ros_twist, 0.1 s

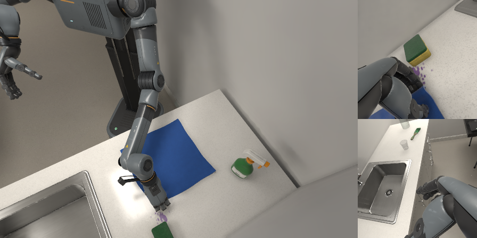R 476 -66 1264, 33 69 -65, 61 -68 -41, 96, tips 17 -13 122, 29 106 124, 6 107 125, -18 107 121. L 667 453 927, 0 -1 -100, -63 -77 1, 31, tips 17 -21 123, 25 -69 125, 6 -69 124, -15 -70 121. Camera 781 560 1890, -47 -11 -88, -28 96 3

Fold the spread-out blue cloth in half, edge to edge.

right_twist: {linear: {x: 0.000, y: 0.000, z: 0.000}, angular: {x: 0.00, y: 0.00, z: 0.00}}
right_gripper: {position: 0.096}
right_thumb: {thumb_x: 0.000, thumb_y: 0.000, thumb_z: 0.000}
right_index: {index_x: 0.000, index_y: 0.000, index_z: 0.000}
right_middle: {middle_x: 0.000, middle_y: 0.000, middle_z: 0.000}
right_ring: {ring_x: 0.000, ring_y: 0.000, ring_z: 0.000}
left_twist: {linear: {x: -0.011, y: -0.005, z: 0.000}, angular: {x: 0.00, y: 0.00, z: 0.00}}
left_gripper: {position: 0.023}
left_thumb: {thumb_x: -0.001, thumb_y: -0.012, thumb_z: 0.000}
left_index: {index_x: -0.001, index_y: 0.014, index_z: 0.002}
left_middle: {middle_x: 0.000, middle_y: 0.021, middle_z: 0.000}
left_ring: {ring_x: 0.001, ring_y: 0.013, ring_z: 0.000}
